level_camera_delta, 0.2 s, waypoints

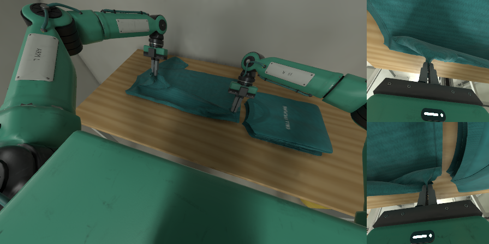R 248 470 376, -17 87 -46, 94 1 -33, 3. L -155 412 579, -16 87 -46, 94 0 -33, 4. Base. Head 18 57. Camera 542, 0 84 54, 100 0 0

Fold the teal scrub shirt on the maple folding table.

R500496496499500500497 L498491494499500500497 B500500500
